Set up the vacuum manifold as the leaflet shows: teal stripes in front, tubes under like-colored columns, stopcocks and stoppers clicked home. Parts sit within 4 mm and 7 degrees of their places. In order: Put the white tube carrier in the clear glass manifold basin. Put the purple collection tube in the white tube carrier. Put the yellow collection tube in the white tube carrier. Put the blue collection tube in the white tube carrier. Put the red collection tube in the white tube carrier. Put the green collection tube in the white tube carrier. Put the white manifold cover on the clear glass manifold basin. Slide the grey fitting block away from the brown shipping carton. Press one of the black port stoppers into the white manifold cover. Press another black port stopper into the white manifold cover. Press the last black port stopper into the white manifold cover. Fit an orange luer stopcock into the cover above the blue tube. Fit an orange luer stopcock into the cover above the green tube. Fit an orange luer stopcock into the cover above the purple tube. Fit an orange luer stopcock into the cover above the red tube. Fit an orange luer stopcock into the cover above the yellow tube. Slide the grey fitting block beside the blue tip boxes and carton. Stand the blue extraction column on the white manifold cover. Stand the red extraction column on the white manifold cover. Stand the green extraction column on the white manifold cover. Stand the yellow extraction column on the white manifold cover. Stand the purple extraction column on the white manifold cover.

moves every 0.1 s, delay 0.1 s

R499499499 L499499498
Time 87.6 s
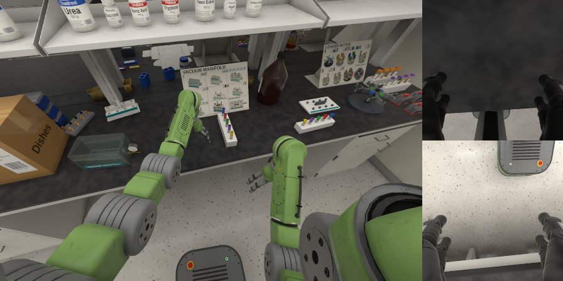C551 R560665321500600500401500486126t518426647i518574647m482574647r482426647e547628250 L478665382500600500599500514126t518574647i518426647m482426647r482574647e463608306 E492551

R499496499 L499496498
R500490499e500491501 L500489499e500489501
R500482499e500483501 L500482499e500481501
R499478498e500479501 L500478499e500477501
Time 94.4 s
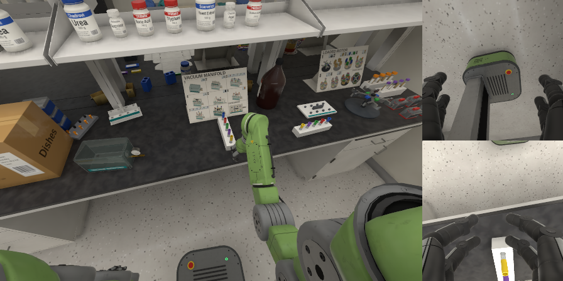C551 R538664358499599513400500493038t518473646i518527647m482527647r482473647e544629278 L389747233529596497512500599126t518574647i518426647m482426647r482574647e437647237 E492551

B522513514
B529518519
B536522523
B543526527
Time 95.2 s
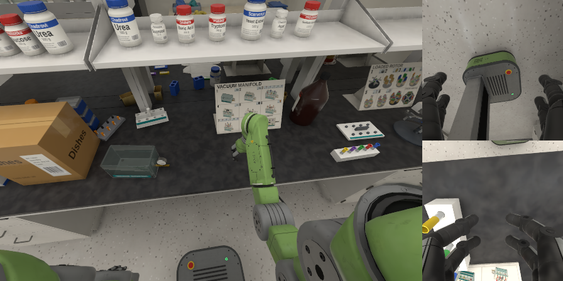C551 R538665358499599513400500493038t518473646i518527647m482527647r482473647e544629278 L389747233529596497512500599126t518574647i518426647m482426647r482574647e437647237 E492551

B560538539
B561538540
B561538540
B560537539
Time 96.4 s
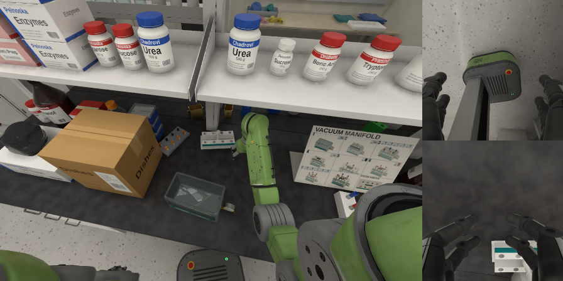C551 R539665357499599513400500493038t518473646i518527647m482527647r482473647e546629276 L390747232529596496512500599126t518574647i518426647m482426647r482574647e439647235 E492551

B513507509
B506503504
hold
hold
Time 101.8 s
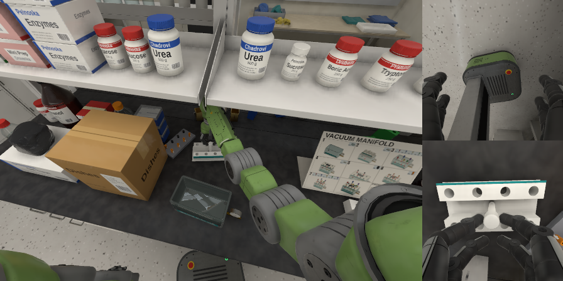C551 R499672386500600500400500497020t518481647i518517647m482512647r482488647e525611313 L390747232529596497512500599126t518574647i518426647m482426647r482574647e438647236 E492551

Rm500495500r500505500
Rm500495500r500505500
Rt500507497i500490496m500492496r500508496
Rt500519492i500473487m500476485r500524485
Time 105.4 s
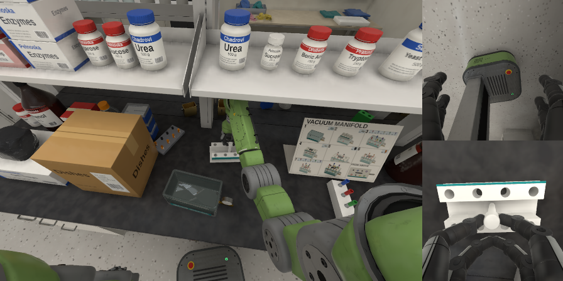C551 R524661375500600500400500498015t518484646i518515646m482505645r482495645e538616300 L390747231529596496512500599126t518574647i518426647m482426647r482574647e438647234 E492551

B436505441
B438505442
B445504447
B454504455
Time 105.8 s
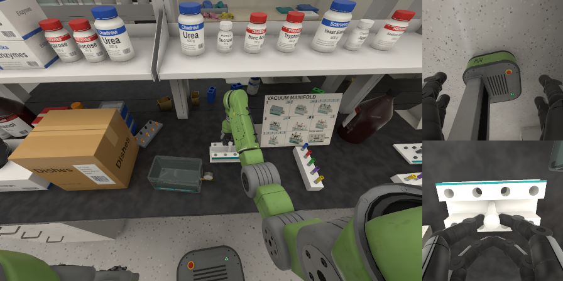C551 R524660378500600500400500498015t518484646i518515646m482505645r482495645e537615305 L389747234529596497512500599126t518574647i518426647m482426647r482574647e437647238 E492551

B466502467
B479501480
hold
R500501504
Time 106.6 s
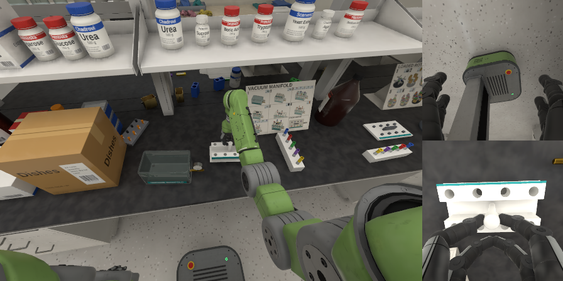C551 R524661377500600499400500498015t518484646i518515646m482505645r482495645e538615302 L390747232529596496512500599126t518574647i518426647m482426647r482574647e438647234 E492551

hold
hold
hold
hold
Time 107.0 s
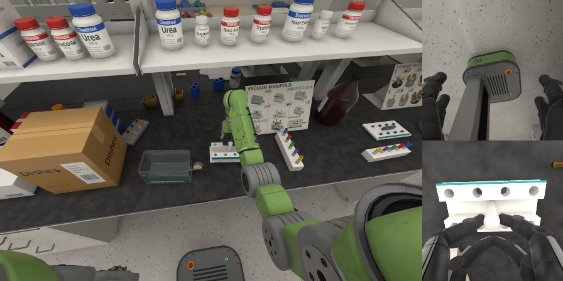C551 R524660377500600500400500498015t518484646i518515646m482505645r482495645e537615304 L390747233529596497512500599126t518574647i518426647m482426647r482574647e437647236 E492551

R497483498
R492467494
R482458491
R471459487e487469498 Le501500500
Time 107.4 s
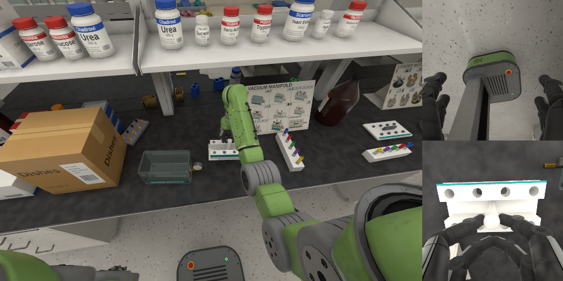C551 R520651375500600500400500498015t518484645i518515646m482505645r482495645e536611303 L390747232529596497512500599126t518574647i518426647m482426647r482574647e437647235 E492551

R462462486e484464496 Le501500500
R457468485499501500500e482465495 Le500500501
R454474486e480472497
R452477486e479475497 Le498498500
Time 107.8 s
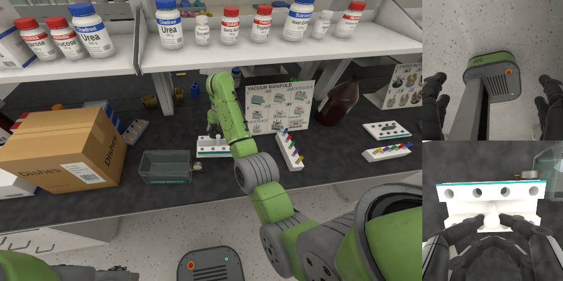C551 R501637370501600500400501499015t518484646i518515646m482505645r482495645e529598301 L390747232529596496512500599126t518574647i518426647m482426647r482574647e437648236 E492551

R451482485e478481497
R450485484500500501500e477487499
R450488484500501501500e475492500
R450491484e474494501
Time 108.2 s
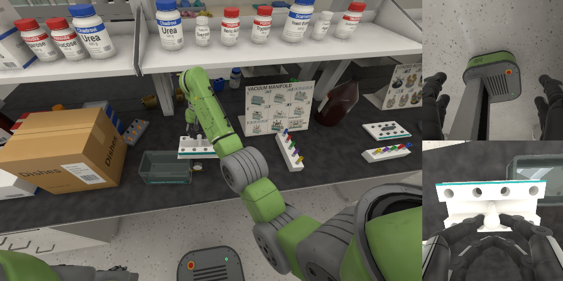C551 R482632365501600500400501500015t518484646i518515646m482505645r482495645e518592300 L390748232529596497512500599126t518574647i518426647m482426647r482574647e437647236 E492551

R449495485e473495501
R449498486e472495501
R450503485e472499501 Le501501500
R452507485500501501500e472502500 Le499499500
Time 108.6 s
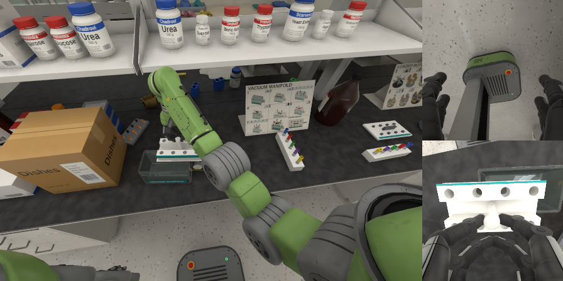C551 R460631359501600500400501500015t518484646i518515646m482505645r482495645e507589301 L390746232529596497512500599126t518574647i518426647m482426647r482574647e438647236 E492551

R458511486e476504499
R467513488e481506498 Le498498500
R482508493e490505499
R495501497e497502499
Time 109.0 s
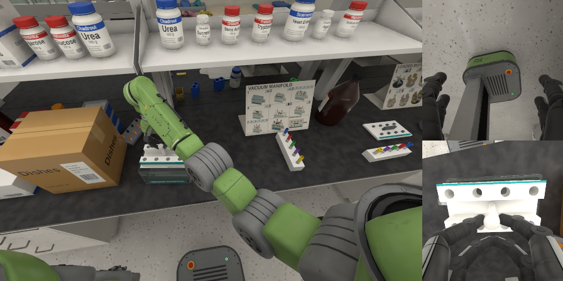C551 R446637354501600500400501501015t518484646i518515646m482505645r482495645e499591301 L390747232529596497512500599126t518574647i518426647m482426647r482574647e439647236 E492551

Re501501500
hold
R503499499500500501500
R503503499500499501500
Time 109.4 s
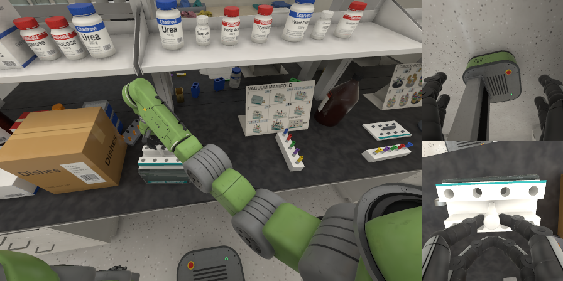C551 R446637355499600500400499501015t518484646i518515646m482505645r482495645e498592300 L390747232529596497512500599126t518574647i518426647m482426647r482574647e438647236 E492551

R503507500499498501500
R503507500
R502504500
R502504499500500501500
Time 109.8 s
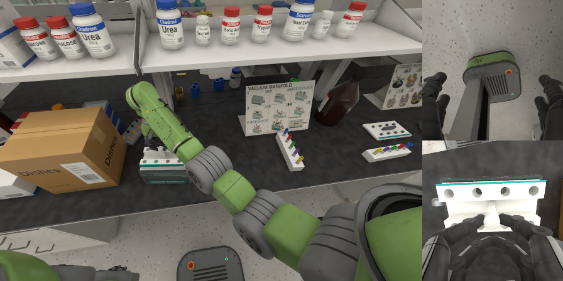C551 R446640355499600499400499499015t518484646i518515646m482505645r482495645e499594300 L390747232529596497512500599126t518574647i518426647m482426647r482574647e438647236 E492551

R502505498
R502504498
hold
hold
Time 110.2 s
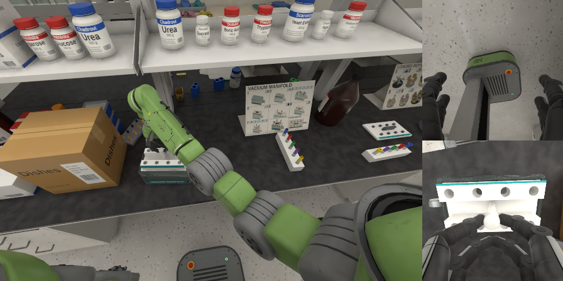C551 R446643355498600499400498499015t518484646i518515646m482505645r482495645e500596300 L390747232529596497512500599126t518574647i518426647m482426647r482574647e438647236 E492551

hold
R501504499
R501512499
R502522498500500500500
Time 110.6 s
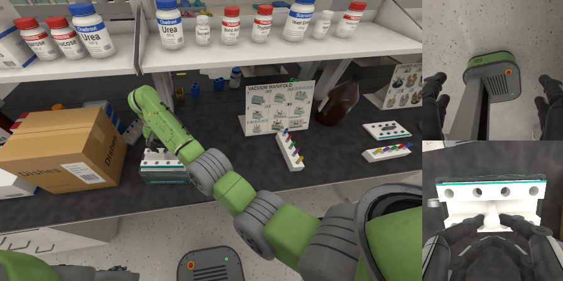C551 R446645355498600499400498499015t518484646i518515646m482505645r482495645e500597300 L390747233529596497512500599126t518574647i518426647m482426647r482574647e438647236 E492551

R502528498
R502532498
R501530499
R501528499
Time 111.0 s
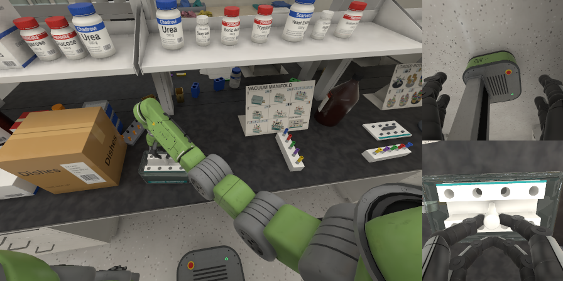C551 R446659355499600499400499499015t518484646i518515646m482505645r482495645e500604299 L390747232529596497512500599126t518574647i518426647m482426647r482574647e438647236 E492551

R502524499
R502518499
R502511499
R501505499
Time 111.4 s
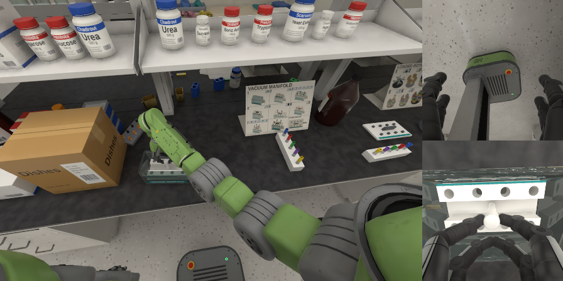C551 R446667355499600499400499499015t518484646i518515646m482505645r482495645e501607299 L390747232529596497512500599126t518574647i518426647m482426647r482574647e438647236 E492551

R501503498
hold
hold
R502498499
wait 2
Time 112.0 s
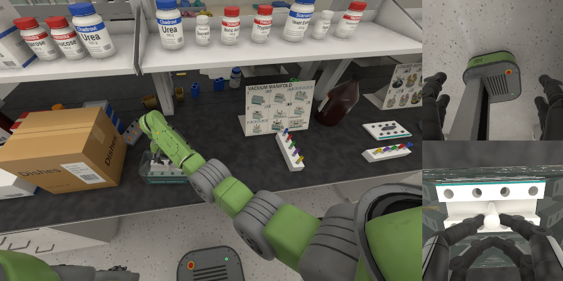C551 R446669355499600499400499499015t518484645i518515646m482505645r482495645e501608299 L390747233529596497512500599126t518574647i518426647m482426647r482574647e438647236 E492551

hold
R501499499t500516493i500475488m500478487r500522487
Rt500499500i500499500m500499500r500501500
Ri500501500m500501500r500499500
Rt500499500i500501500m500501500r500499500
Rt500499499i500501499m500501499r500499499
Rt500498499i500502499m500502499r500498499
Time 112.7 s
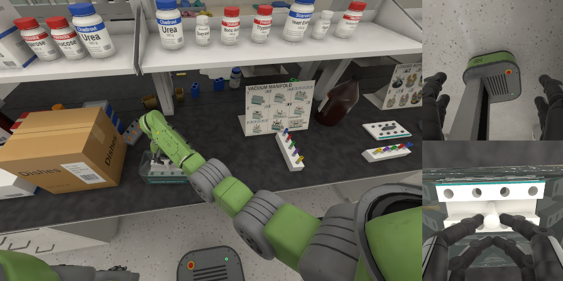C551 R446669355498600499400498499020t518481646i518517646m482507645r482493645e501607299 L390747233529596497512500599126t518574647i518426647m482426647r482574647e438647236 E492551

Rt500492500i500508500m500512500r500488500
Rt500492501m500515501r500485501
Rt500496501i500505500
Rt500500501i500501500m500508501r500493501
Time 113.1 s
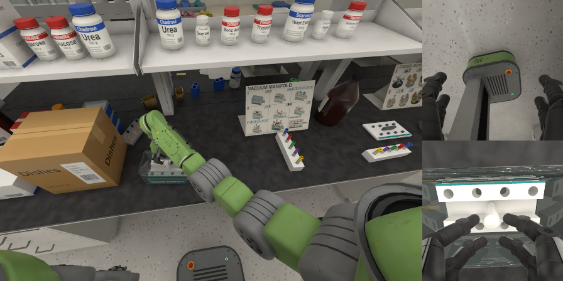C551 R446669355498600499400498499035t518474646i518524646m482521646r482479646e501607299 L390747233529596497512500599126t518574647i518426647m482426647r482574647e438647236 E492551

R502498499t500503501r500496501
R502496499t500502500
R502492499
R501487499
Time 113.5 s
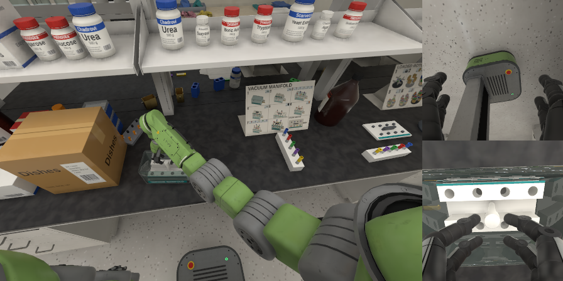C551 R446667355498600499400498499032t518476647i518524646m482524646r482476647e501607299 L390747233529596497512500599126t518574647i518426647m482426647r482574647e438647236 E492551

R501481498
R501474499
R501470499
R501467499e497482502 Le499500499
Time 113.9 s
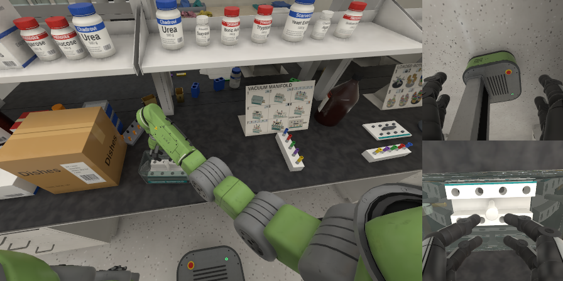C551 R446658355498600500400498499032t518476646i518524646m482524646r482476647e501604300 L390747233529596497512500599126t518574647i518426647m482426647r482574647e438647236 E492551

R502474499e498485503
R502487499e498492502
Re499497502
hold
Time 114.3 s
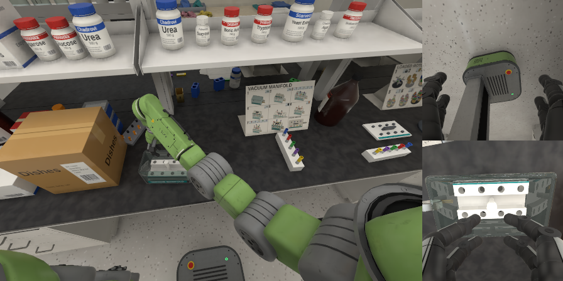C551 R446651355498600499400498499032t518476646i518524646m482524646r482476647e500601300 L390747233529596497512500599126t518574647i518426647m482426647r482574647e438647236 E492551

R501499499
R509496499t500501500i500499500m500498500r500503499
R524489500501500500500t500507498i500491498m500490497r500511497
R542487502503502500500t500501500i500498500m500498500r500503500
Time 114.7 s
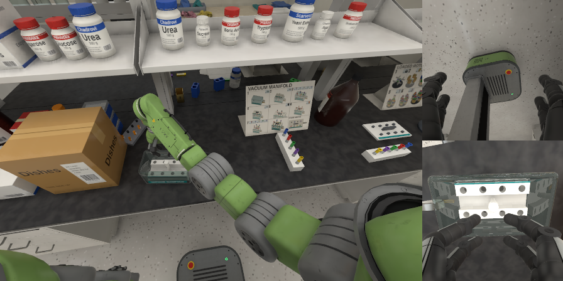C551 R450650355498600500400498499028t518478646i518522646m482521646r482480646e503602299 L390747233529596497512500599126t518574647i518426647m482426647r482574647e438647236 E492551

R556487504505504500500t500507498i500490497m500491497r500510497
R565491504506505499500t500498501i500503501m500504501r500495501
R568493504507505499500r500495501
R569496504507506498500m500505502e537512480 Le499501500
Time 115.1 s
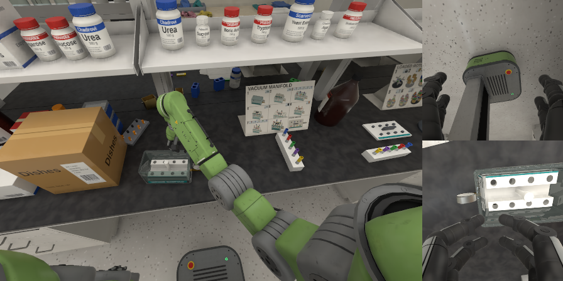C551 R474645357498600509400497505024t518479646i518520646m482520645r482481646e518609292 L390747233529596497512500599126t518574647i518426647m482426647r482574647e438647236 E492551

R569498505507506498500
R568499505507506498500m500501501
R568500505507505497500
R569501505507505497500
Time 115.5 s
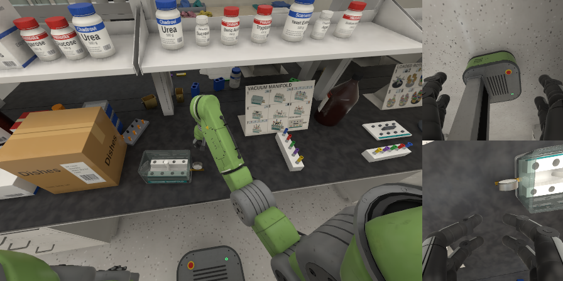C551 R502645360501598520401498513028t518478646i518522646m482522647r482478646e532615284 L390747233529596497512500599126t518574647i518426647m482426647r482574647e438647236 E492551

R570502505507506497500
R570503505508506498500
R569504505508506498500
R569504505507506497500e519510485
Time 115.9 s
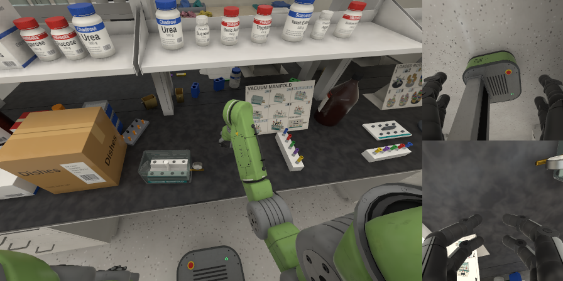C551 R534646363505595531402498521028t518478646i518522646m482522647r482478646e542621277 L390747233529596497512500599126t518574647i518426647m482426647r482574647e437647236 E492551

R568505504507506497500e517507486
R568505504507505497500
R568506504507505497500
R568506505507506497500
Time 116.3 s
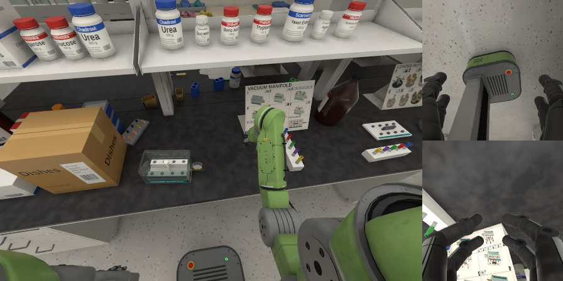C551 R558648365510592538404499527028t518478646i518522646m482522647r482478646e548624272 L390747233529596497512500599126t518574647i518426647m482426647r482574647e437647236 E492551

R567508505507506497500
R567509505508506496500
R567510504508505496500
R566511504507505497500
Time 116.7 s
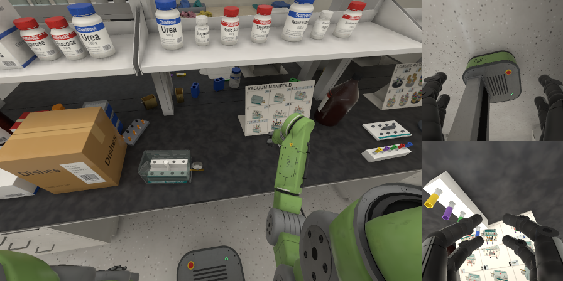C551 R586651367517587546406499535028t518478646i518522646m482522647r482478646e554628271 L389747233529596497512500599126t518574647i518426647m482426647r482574647e437647236 E492551

R565514504506504497500
R559517504504503497500
R548519503
R532514502501501499500
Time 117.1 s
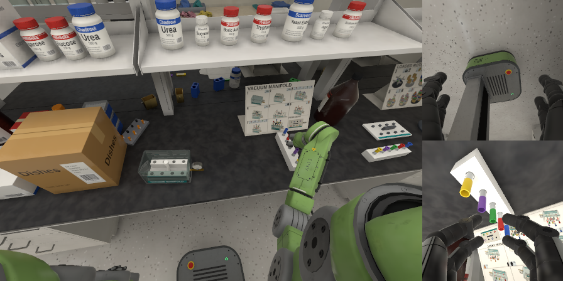C551 R611659370521584550408500538028t518478646i518522646m482522647r482478646e561630274 L389747233529596497512500599126t518574647i518426647m482426647r482574647e437647236 E492551

R515507501
hold
hold
hold
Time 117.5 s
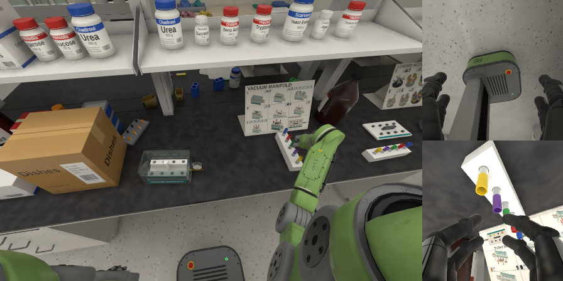C551 R614660370521584550408500539028t518478646i518522646m482522647r482478646e562630275 L389747233529596497512500599126t518574647i518426647m482426647r482574647e437647236 E492551

hold
hold
R499500500
hold
hold
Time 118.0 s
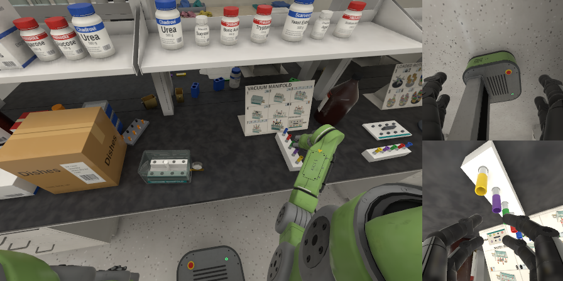C551 R613660370521584550408500539028t518478646i518522646m482522647r482478646e562630275 L389747233529596497512500599126t518574647i518426647m482426647r482574647e437647236 E492551

hold
R499503505500499501500
R498507510500498501500
R499510508
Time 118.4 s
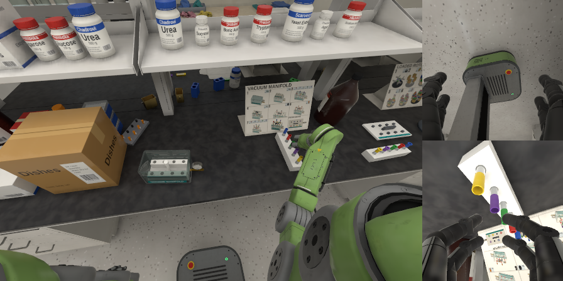C551 R613662372520584550407500537028t518478646i518522646m482522647r482478646e563630277 L389747233529596497512500599126t518574647i518426647m482426647r482574647e437647236 E492551

R500510503
R500511500
R500510499t500502500i500498500m500497499r500502500
R500509498t500504500i500496500m500494499r500504500
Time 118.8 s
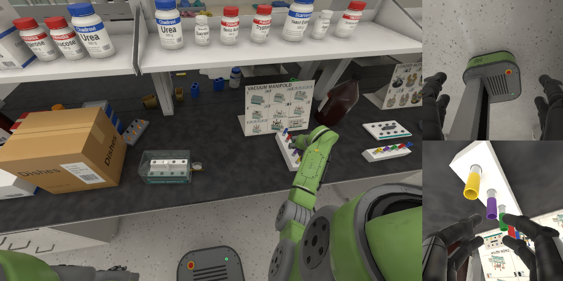C551 R612666373520584551407500537027t518479646i518522646m482522647r482478646e562631277 L389747233529596497512500599126t518574647i518426647m482426647r482574647e437647236 E492551

R500507498t500504500m500495500
Rt500504500i500496500m500496500r500504500
Rt500504500i500496500m500496500r500504500
Rt500504500i500496500m500495500r500504500
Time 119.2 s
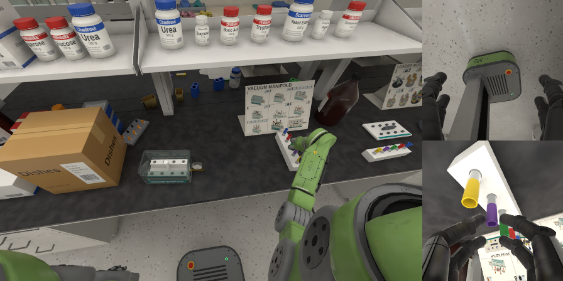C551 R612668373520584551407500537017t518484646i518517646m482516646r482483646e562631276 L389747233529596497512500599126t518574647i518426647m482426647r482574647e437647236 E492551

Rt500504500i500496500r500504500
Rt500504500i500496500m500496500r500504500
Rt500499500i500501500m500495500r500504500
Rt500499500r500504500
